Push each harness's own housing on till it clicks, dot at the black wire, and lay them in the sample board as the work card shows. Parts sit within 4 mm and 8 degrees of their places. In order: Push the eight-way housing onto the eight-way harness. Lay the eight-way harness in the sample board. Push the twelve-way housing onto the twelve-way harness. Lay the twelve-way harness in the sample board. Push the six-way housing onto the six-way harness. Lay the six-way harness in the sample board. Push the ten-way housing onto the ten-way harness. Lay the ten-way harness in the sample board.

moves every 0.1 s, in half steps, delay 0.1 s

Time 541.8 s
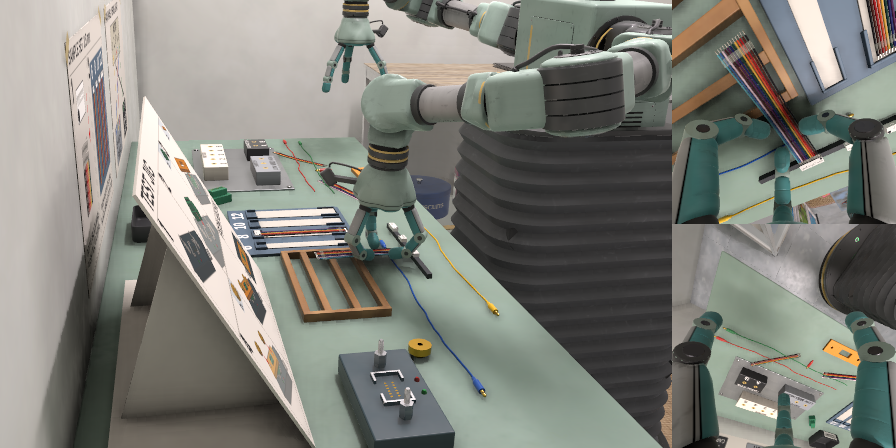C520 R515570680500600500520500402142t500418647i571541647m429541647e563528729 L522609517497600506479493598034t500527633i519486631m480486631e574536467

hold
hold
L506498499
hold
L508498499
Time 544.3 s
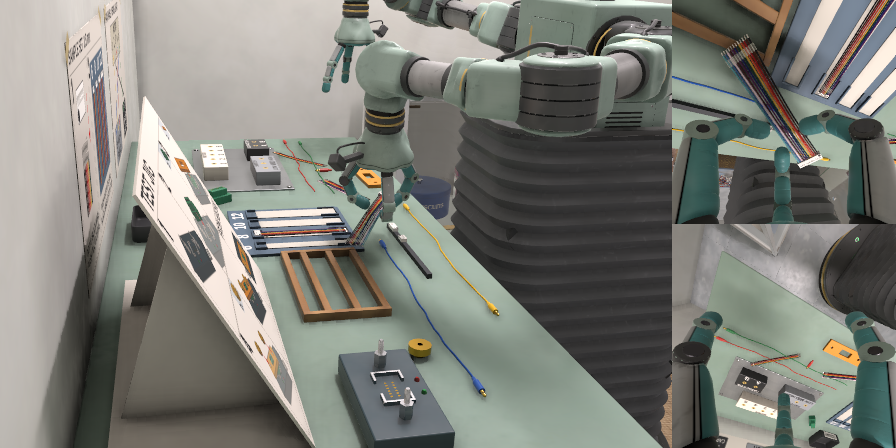C520 R515570680500600500520500402142t500418647i571541647m429541647e563528729 L523597536501598521406494534034t500527633i519486631m480486631e569537470

L507498556503408500500
L505496555501408498500
L507498556500408500500
L504498557500408500500
L505500558500408500500
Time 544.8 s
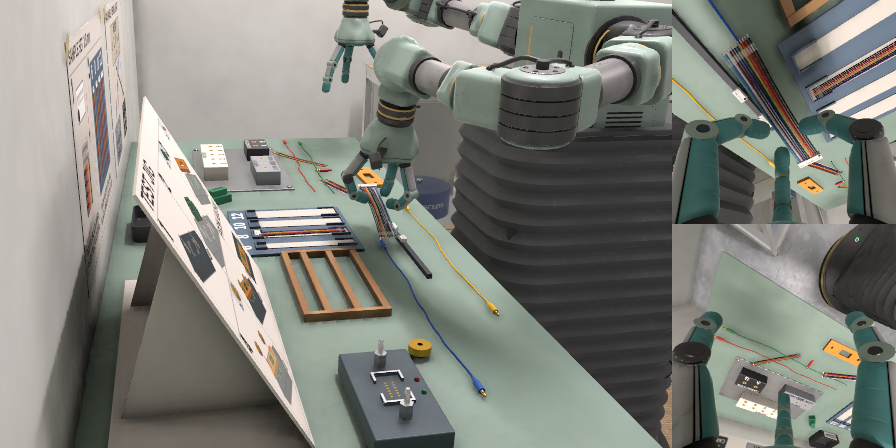C520 R515570680500600500520500402142t500418647i571541647m429541647e563528729 L523597547489598518404494473034t500527633i519486631m481486631e565541474

L504500557502408501500
L505502555502408501500
L505506555502408501500e449516564
L505510555500408500500e446516575
L504512554500408500500e447514580
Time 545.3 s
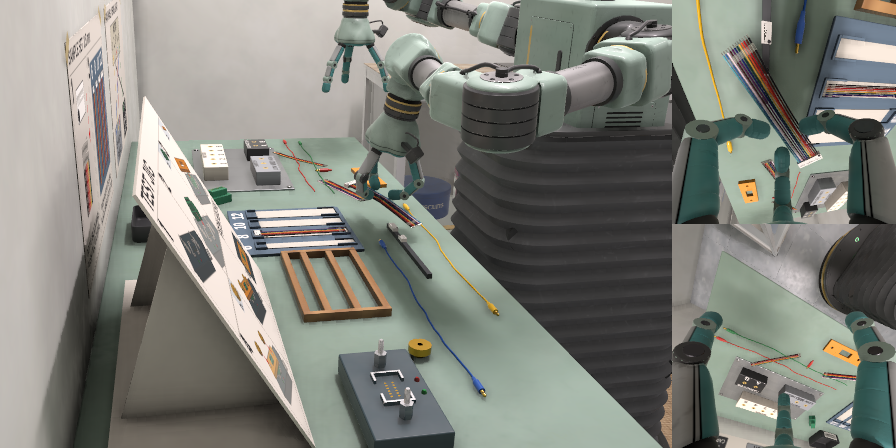C520 R515570680500600500520500402142t500418647i571541647m429541647e563528729 L523598558480598508438494422034t500527633i519486631m481486631e556545484

L504516554500408500500
L503520551502408501500e456518582
L503526548500408500500e458512582
L503530545501412496500
L502536540500432487500
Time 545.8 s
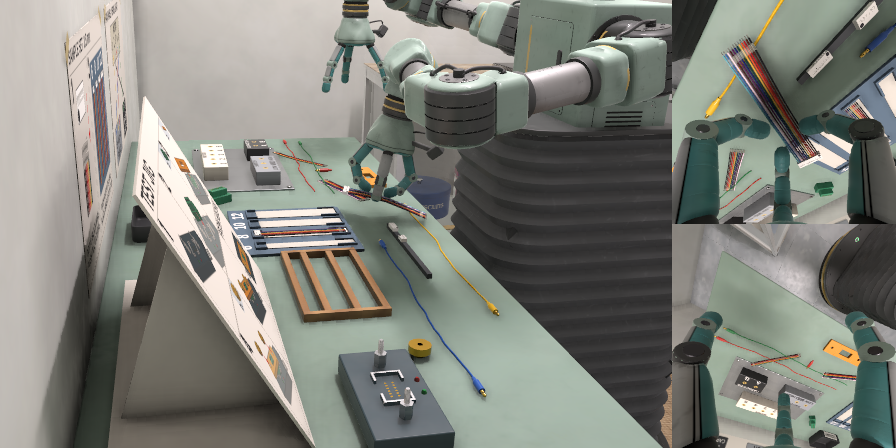C520 R515570680500600500520500402142t500418647i571541647m429541647e563527729 L523602568480598495495494400034t500527633i519486631m481486631e546548500

L501540534503454477500
L499540527505476474500
L501538521505488474500
L502530514505496481500
L503522510504498485500
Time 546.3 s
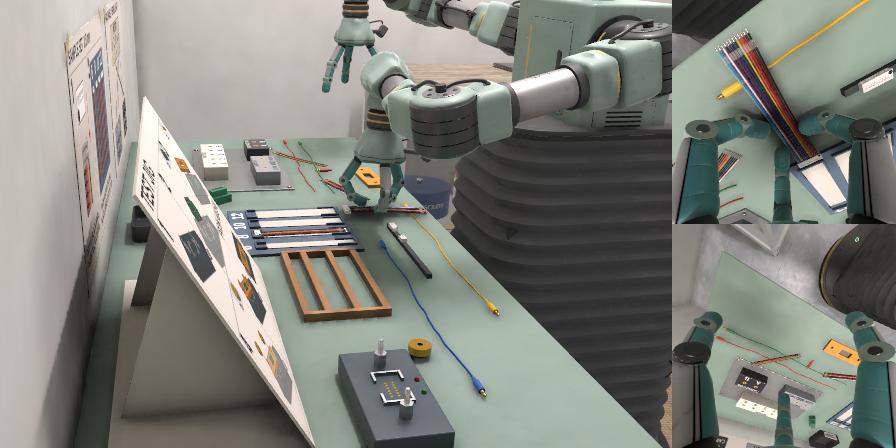C520 R515570680500600500520500402142t500418647i571541647m429541647e563527729 L523610574496600493521494402034t500527633i519486631m481486631e543555510

L501512506
hold
hold
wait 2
L501504498t500492496i495505497m505505497
L501510498t500489494i491508494m509508494
